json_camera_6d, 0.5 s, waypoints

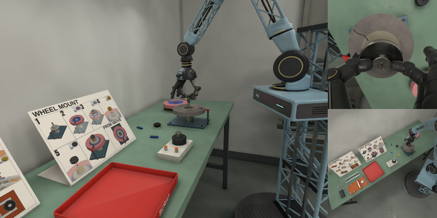R 144 -76 1229, 6 96 27, -75 -13 65, 34, tips 0 -32 158, 30 96 176, 0 26 160, -30 97 175. Camera 439, -6 -96 -27
{"arm": {"position": [0.144, -0.076, 1.229], "rotation": [-0.658, 0.245, -0.712, -0.750, -0.132, 0.648], "gripper": 0.034, "thumb": [0.000, -0.032, 0.158], "index": [0.030, 0.096, 0.176], "middle": [0.000, 0.026, 0.160], "ring": [-0.030, 0.097, 0.175]}}

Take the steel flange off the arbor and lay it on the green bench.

{"arm": {"position": [0.061, -0.100, 1.264], "rotation": [-0.658, 0.245, -0.712, -0.750, -0.129, 0.649], "gripper": 0.019, "thumb": [0.000, -0.016, 0.151], "index": [0.030, 0.094, 0.177], "middle": [0.000, 0.001, 0.146], "ring": [-0.030, 0.095, 0.176]}}
